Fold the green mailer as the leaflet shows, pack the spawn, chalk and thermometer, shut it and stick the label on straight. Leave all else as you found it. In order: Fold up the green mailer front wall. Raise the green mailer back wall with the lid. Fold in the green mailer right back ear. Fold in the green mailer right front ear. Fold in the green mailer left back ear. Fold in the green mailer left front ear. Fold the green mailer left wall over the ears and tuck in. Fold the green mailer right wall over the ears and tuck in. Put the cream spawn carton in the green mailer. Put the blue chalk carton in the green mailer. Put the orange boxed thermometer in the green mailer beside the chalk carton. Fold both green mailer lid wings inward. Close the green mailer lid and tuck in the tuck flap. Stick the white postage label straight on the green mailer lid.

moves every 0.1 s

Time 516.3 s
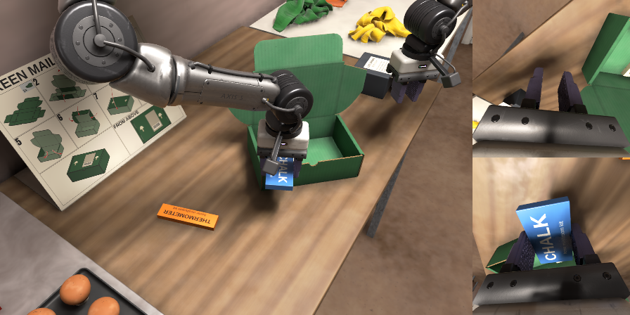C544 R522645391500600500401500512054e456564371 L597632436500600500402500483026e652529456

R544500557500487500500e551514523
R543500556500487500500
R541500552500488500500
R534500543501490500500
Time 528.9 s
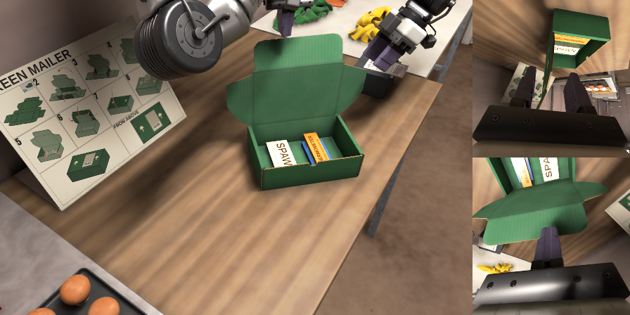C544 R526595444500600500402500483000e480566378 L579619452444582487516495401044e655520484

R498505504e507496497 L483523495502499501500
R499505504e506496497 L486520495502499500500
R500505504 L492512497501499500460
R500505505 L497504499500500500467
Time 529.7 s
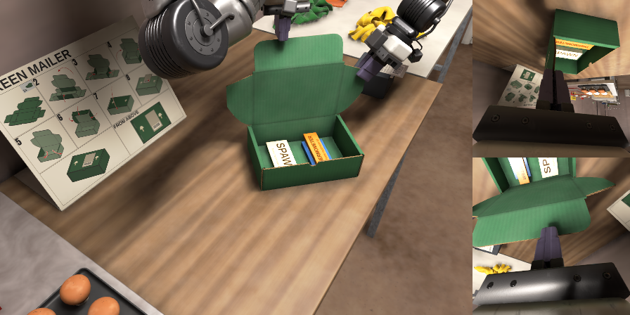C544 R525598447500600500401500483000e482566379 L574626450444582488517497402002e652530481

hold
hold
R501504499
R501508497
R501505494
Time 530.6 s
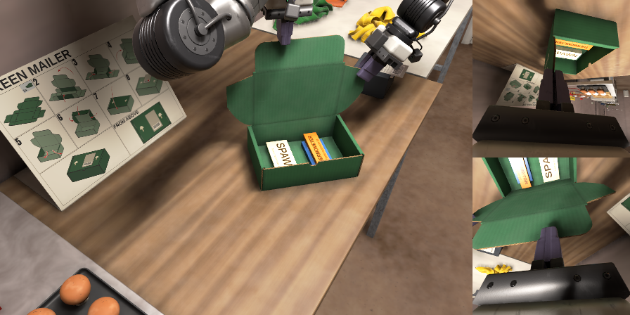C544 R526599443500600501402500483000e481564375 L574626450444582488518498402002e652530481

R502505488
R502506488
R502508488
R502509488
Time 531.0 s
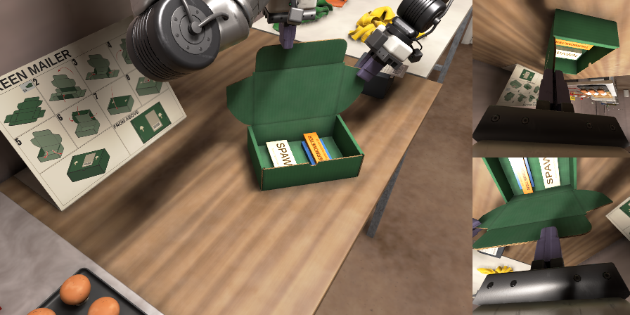C544 R527599439500600501402500482000e479562372 L574626450444582488518498402002e652530481

R502509487
R502512485
R502515483
R503521482
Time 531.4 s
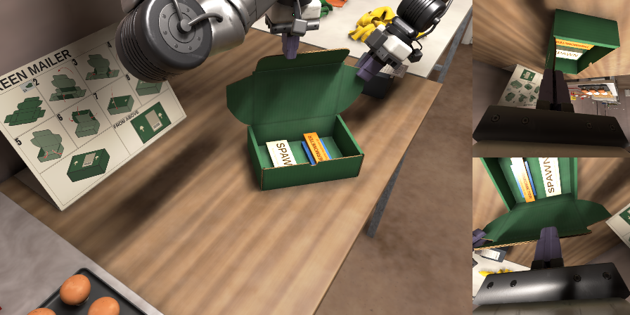C544 R528602431500600500402500483000e476560368 L574626450444582488517497402002e652530481

R502527482
R502531488
R501533493
R500531500
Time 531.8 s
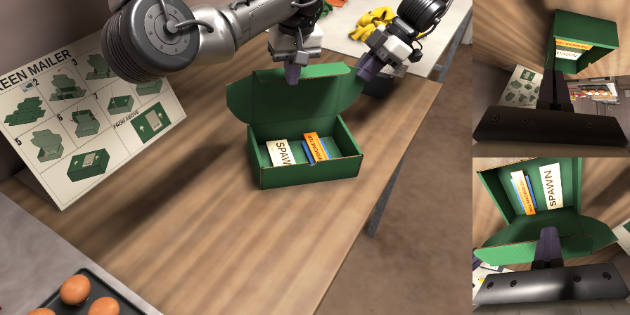C544 R529612425500600500401500483000e473560367 L574626450444582488517497402002e652530481

R499524504
R499503502
R500481498
R499468501
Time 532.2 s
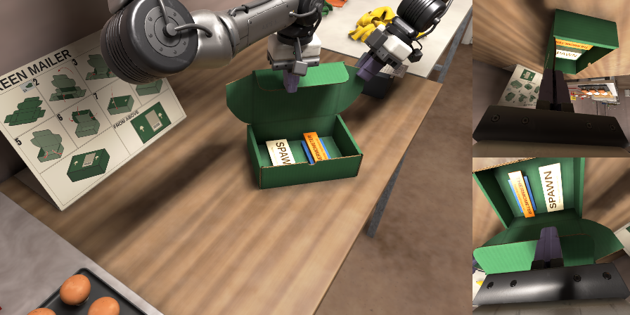C544 R529617426500600500401500483000e472560367 L574626450444582488517497402002e652530481

R494464505500504499540
R481468503502516495540
R467475497504528492540
R461483495506534490540
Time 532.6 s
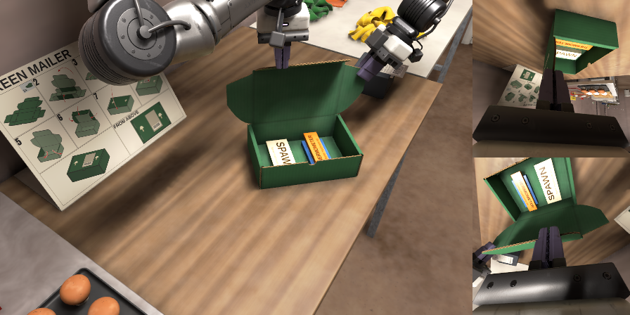C544 R521602426507600502400507505006e462560366 L574626450444582488517497402002e652530481

R462490497508535489537
R467501503510535489500
R471512509513534489500
R474519513514533489500
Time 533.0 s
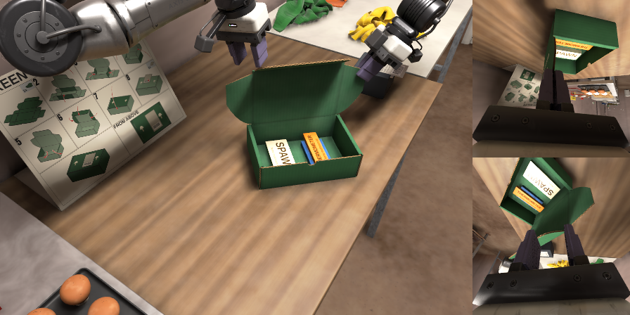C544 R508601426524597508415517550038e429560374 L574626450444582488517497402002e652530481

R475521514514533489500
R476522514515533489500
R476522513515532489500
R477521512514529490500
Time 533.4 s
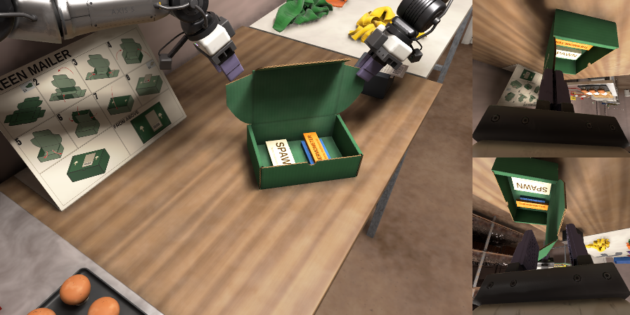C544 R496612433547588511459510591043e404554391 L574626450444582488517497402002e652530481

R481518510511525491500
R489510505507515494500
R496503502
R501500499500501500500
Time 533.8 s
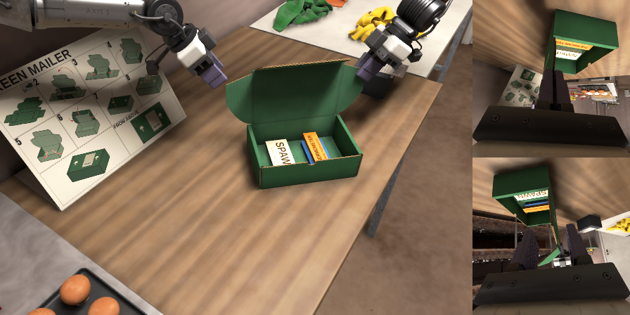C544 R491616436557582509482502598043e395550400 L574626450444582488517497402002e652530481

hold
R500500500
R501502500500500500486
R506510502500501500500e508508500
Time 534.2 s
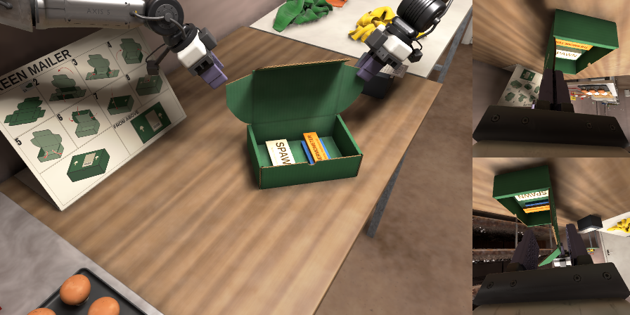C544 R491617436557582508483502598043e395550400 L574626450444582488517497402002e652530481

R513518504500502500500
R516522505501502500500
R514520506501502500500
R508512503
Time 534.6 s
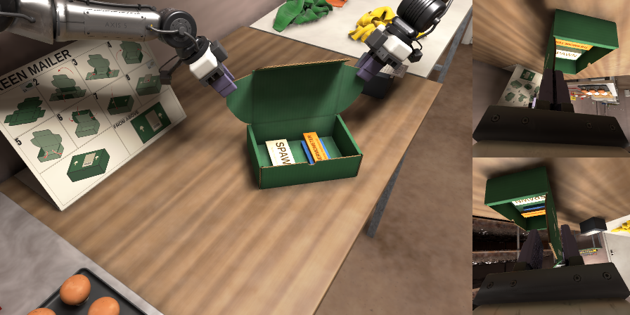C544 R497625438557582507486501599029e401557403 L574626450444582488517497402002e652530481

R502504501500501500500
hold
R499500500500500500470
hold
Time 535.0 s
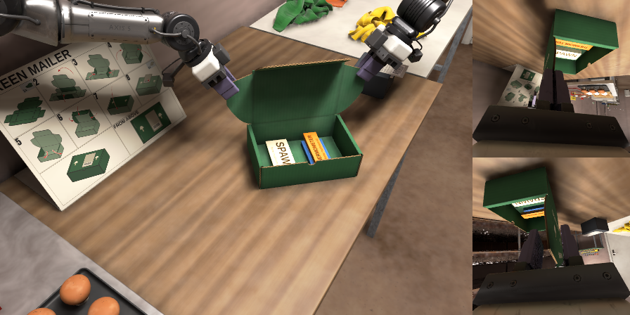C544 R497626438557582507486501599029e402558403 L574626450444582488517497402002e652530481

hold
hold
hold
hold
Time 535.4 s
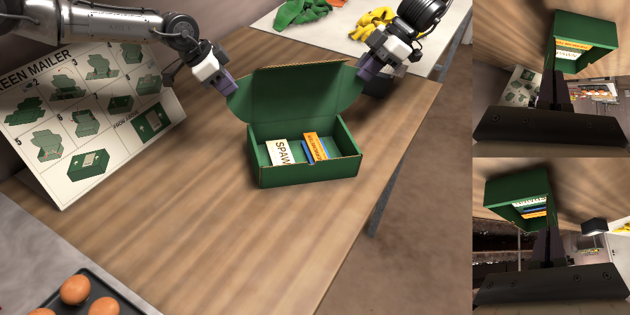C544 R497626438557582507486502599003e402558403 L574626450444582488517497402002e652530481

hold
hold
R502500495500487501500 L500500494501513500500e503500477
R504500489500474501500 L500500489501526500500e505499453
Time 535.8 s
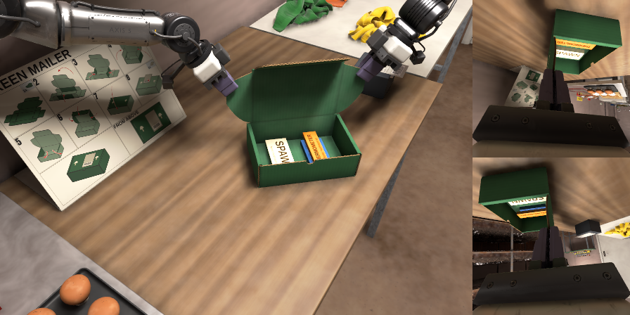C544 R497626438556582511479501598002e403558400 L574626450443582492510498401002e652529478

R507500483500468501500 L499500483501532500500e503500444
R508500487500467500500 L497500485501533499500e498502447
R509500490500468500500 L495500488500532499500e494504450
R511500490500468500500 L494500488500532499500e491505455
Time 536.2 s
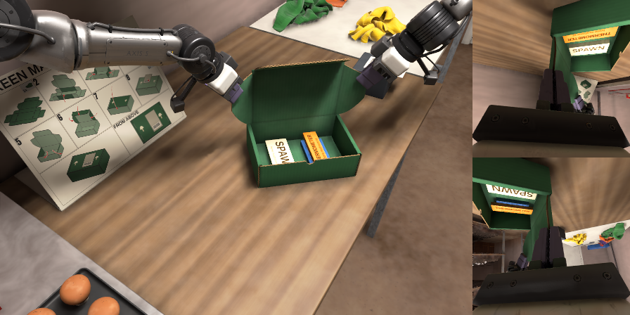C544 R500626432545582536436501577002e419554373 L574626444446582520463499407002e652530455

R512500490500468501500 L492500488500532499500e487511465
R513500491500468501500e568481455 L491501488500532499500e484512467
R513500493499468500500e562484469 L489501490500532500500e482511462
R513500494499468500500e556488480 L489500491500531500500e479509458
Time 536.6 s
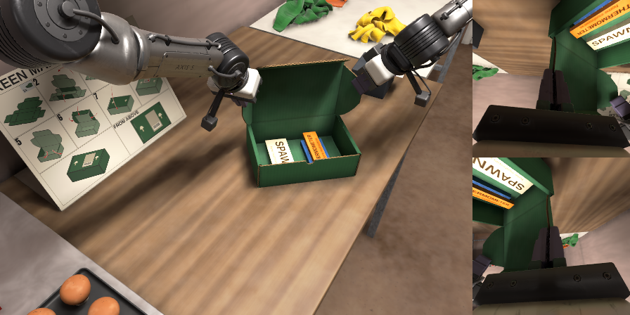C544 R505626429519582554405501532002e447546353 L570626439465582545420499440002e646534439

R514500495499469500500e548492489 L488500493500531499500e477509460
R514500497499469500500e539499498 L488500494500532499500e475514470
R514501498501470500500e529506506 L488501494502530500500e474514474
R513503497504473501500e516513511 L490503493505526501500
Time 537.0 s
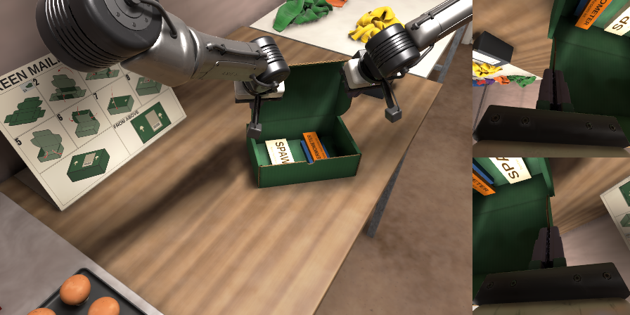C544 R511626427492581558401500487002e465545351 L565626436489581557402500482002e635539424

R509508489513483501500e495519516 L496509487514516503500
R505514481522494503500e485521518 L501515480523506504500
R503519477526500505500 L503519478527500504500
R503521479527502505500 L504521480527499504500
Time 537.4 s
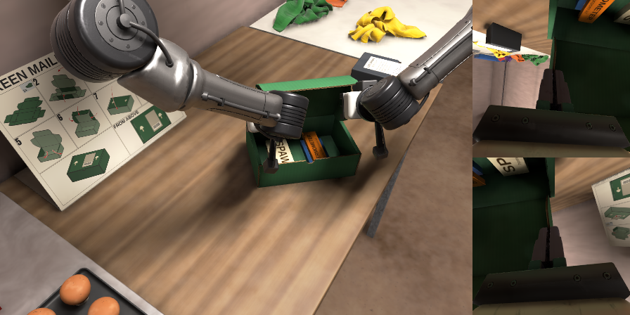C544 R513632419483556581402502478002e462554359 L565632427490556582401498490003e622546415

R502519485524504505500 L505520485524497502500
R500517488520505506500 L505518489521495500500
R499515490516505506500 L504515491518495500500
R500509494509503504500 L502509495510497500500
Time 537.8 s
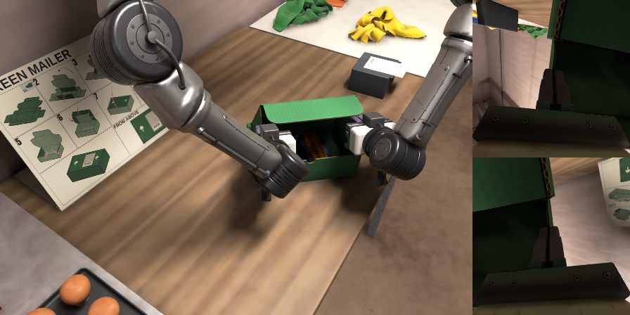C544 R513639414485528595401499485002e467563371 L566639422484528594401500483002e604557415

R500503498502501501500
hold
hold
R500500500500500500518
hold
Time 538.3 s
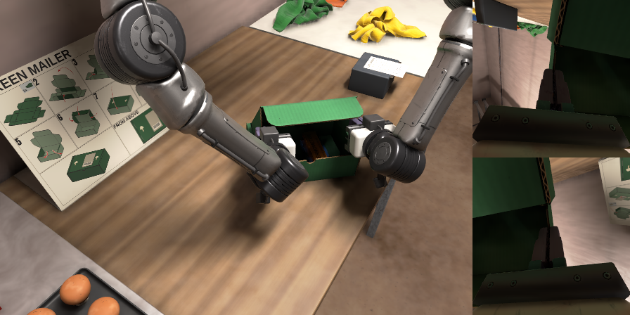C544 R513640414486528595401499485002e468564372 L567639422483528595402501482002e602558415

hold
hold
hold
hold
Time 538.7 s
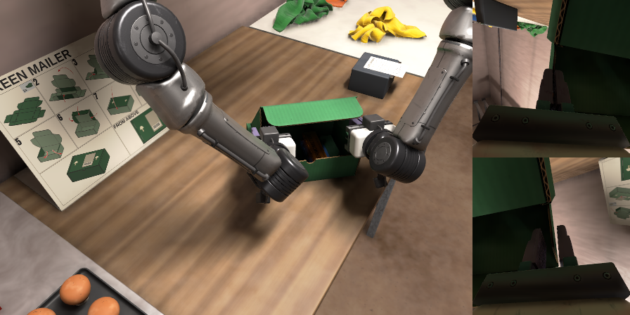C544 R513640414486528595401499485020e468564372 L567639422483528595402501482002e602558415

R500499496
R502495484
R503491469497501501540e502488484
R501488454488502504540e494477470
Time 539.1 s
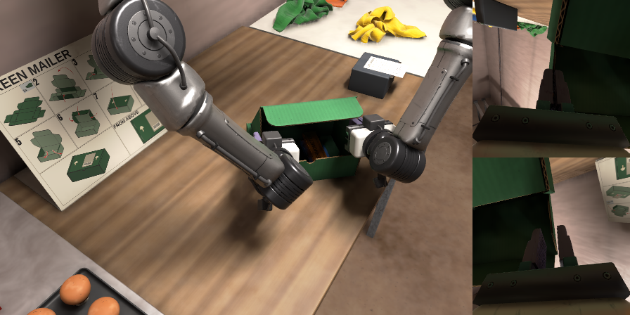C544 R514638407486529595401498486020e468561369 L567639422483528594402501482002e602558415

R500485448479505508540e484469461
R502480456473510512540e477462459
R506476471471515513540e478458462
R510474488472518513540e487457466
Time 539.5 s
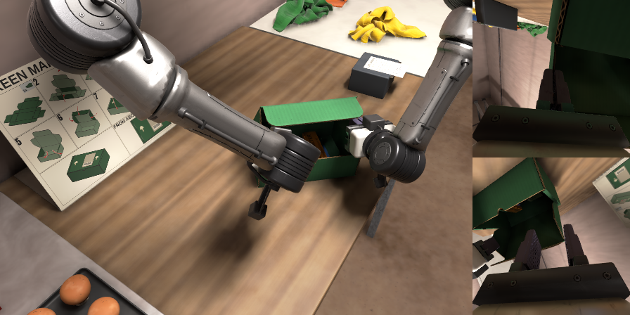C544 R515629389491561579402480504037e460545351 L567639422484528595402501483002e602558415

R511475500474519513540e500458471
R511476507476519512540
R510478508478518510500
R509480509480518510500e513480490
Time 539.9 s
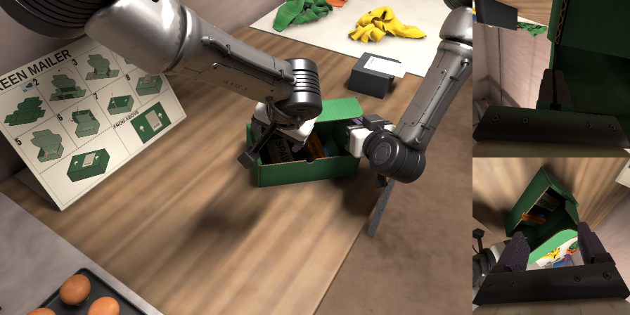C544 R520618390497587549415472544077e463528341 L567639422483528594402501482002e602558415

R509485513479519508500e503501500
R510491519478521505500e495522511
R510495523477522502500e494536520
R510501529474525499500e503544528
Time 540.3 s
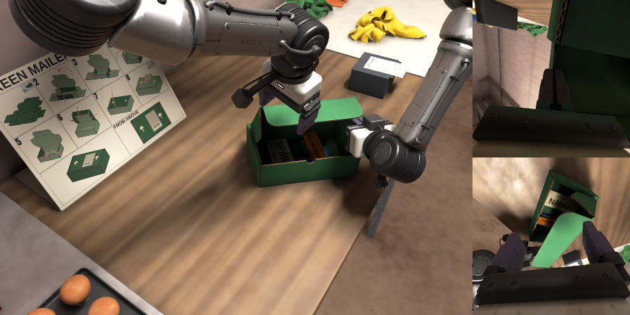C544 R524614399502598518435488575086e462535345 L567639422484528594402501482002e602558415

R512506536472527496500e517549536
R513508541471529494500e528552546
R511508542471529493496e533551555
R509512533475525494500e529541553
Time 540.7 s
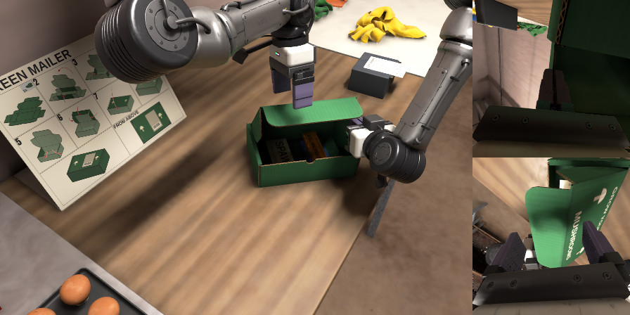C544 R529617417509596473473528592086e473557364 L567639422483528594402501482002e602559415

R507518520481518496500
R504523505489510498500
R502524495
R501515492
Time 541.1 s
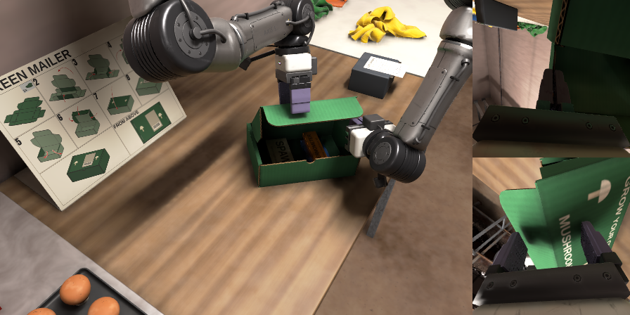C544 R531626418507591459486541590082e477565376 L567639422484528595402501483002e602558415

R500505497
hold
hold
R499501501500501500497 L500500500500500500518
R499503502 L501500498
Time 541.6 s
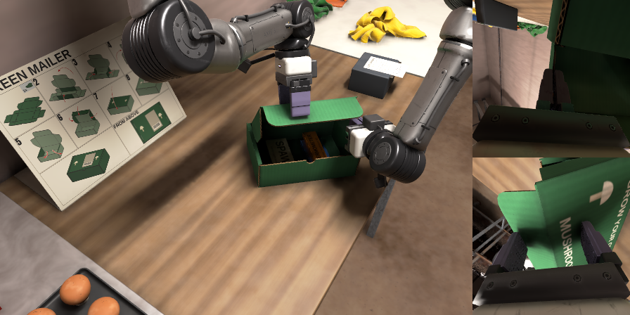C544 R531627418507591459486541590082e477565376 L567639422484528595402501483002e602559415

R499502502501501500500 L503496487500501500500
L508492474497501500500
L521490466488501499500e518479485
L535491468478502497540
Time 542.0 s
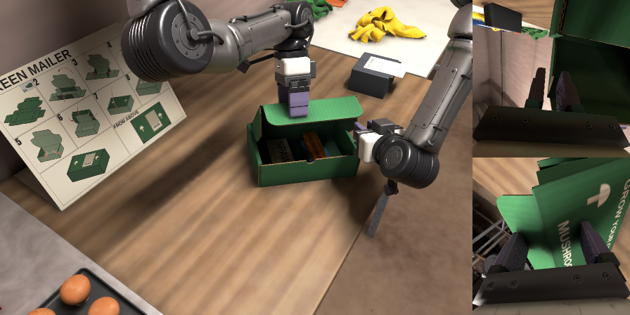C544 R531627418506591460487540590079e477566376 L571637413485536592401501484020e604554411

L537494484472502496540
L530498502469501496540
L521502521467500495540
L514505534466500495540e550472531
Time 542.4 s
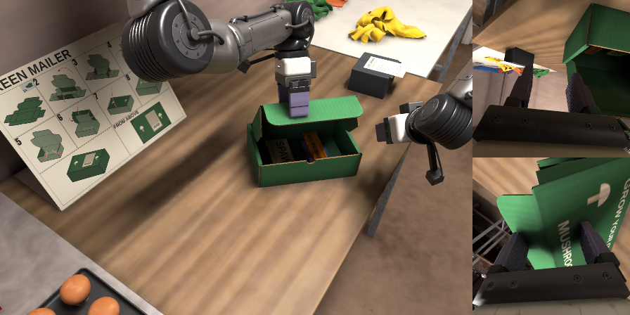C544 R531627418506591460487540591079e477565376 L584636410490570571401501486052e629539417

L507506540468500496534e538477529
L503505538471500497500
L502504534474500497500
L501505533476500497500e518510554
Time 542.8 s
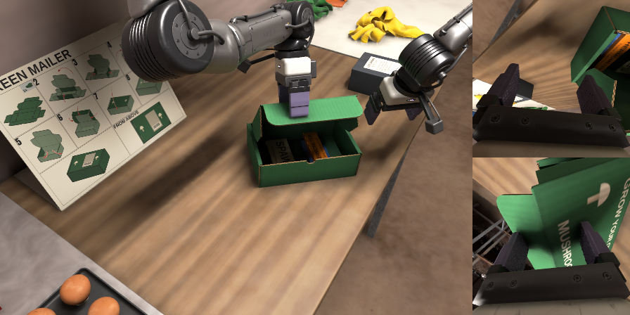C544 R531627418506591460487540591079e477565376 L587638429496596528401500485090e643534431

L496507535476500497500e512520570
L492509537475500496500e504523577
L490510538474500495500e495522569
L485512540475500495500
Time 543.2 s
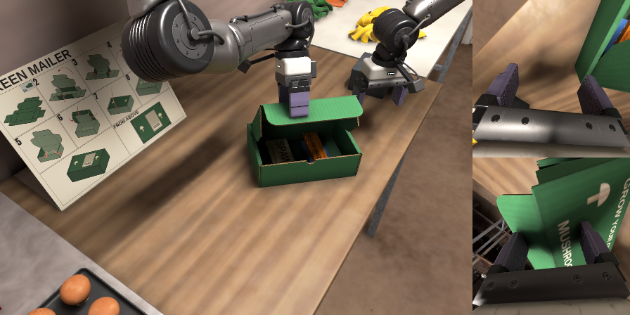C544 R531627418506591460487540591079e477565376 L584641445501600491401500485090e645542461

L479514541475500496500
L470517537474501496500
L461519530476501496500
L451519513481500497500
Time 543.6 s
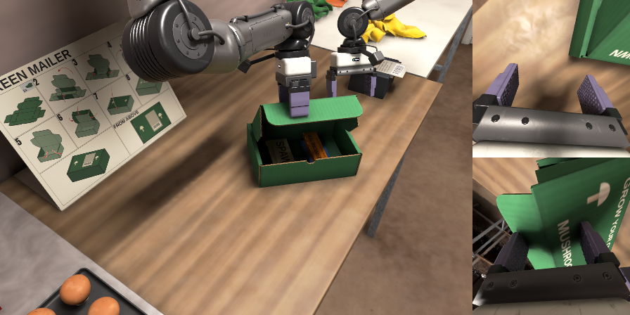C544 R531627418506591460487540591079e477565376 L572648461506590456401500486090e632555479

L447519496485500498500
L447520486489500498500e448536494
L449519485491500498500e449531491
L456515484493500499500e455523492
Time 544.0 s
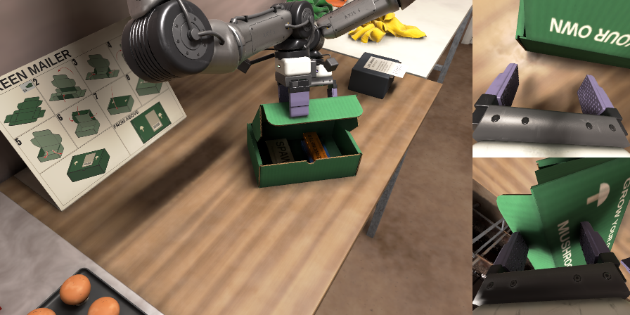C544 R531627418506591460487540591079e477566376 L549657457509579440401500485090e610571479

L466512485495500500500
L478508485
R501501499500500500497 L487504487
L492502488
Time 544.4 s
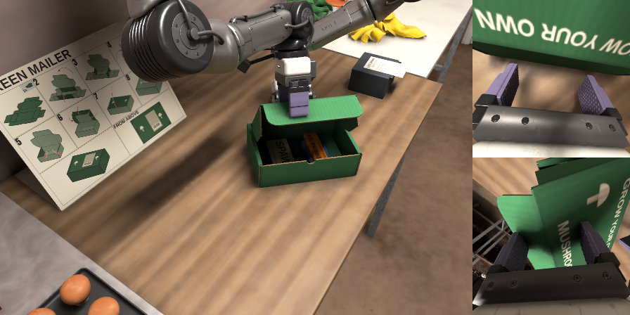C544 R531627418506592460487540591079e477565376 L538660451509577436401499485090e599576476

L493502489
R500502500502500500500 L495501493
R500503500506500501494
R500504500508500501500
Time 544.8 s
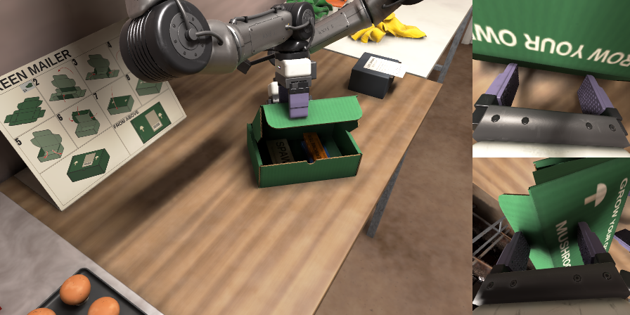C544 R531628419505593464486536592071e476565376 L535661448509577437401500485090e597576474

R500504500508500501495
R500504500509500501500
R500504500510500502495e496496492
R500505500511500502500
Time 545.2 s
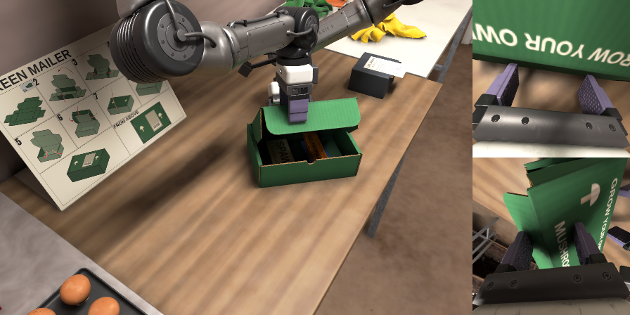C544 R531630419503597477486523596062e473564373 L535661448509577437401499485090e597576475

R501506499512500502493
R500507499513500502495
R500508499513500502495
R500509500514500502500
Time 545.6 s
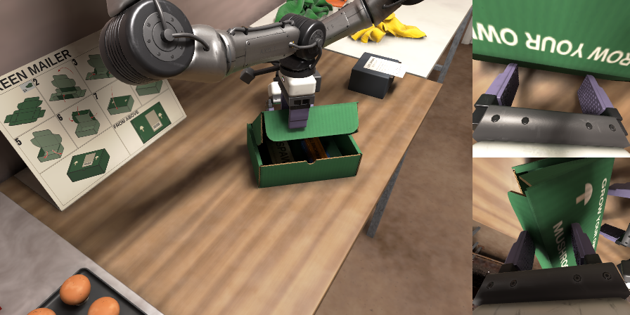C544 R531632418501600496485504599057e470563370 L535661448509577437401499485090e597576475

R499509500516500502492
R499509499516500502500
R499510499516500503495
R500510500516500503500
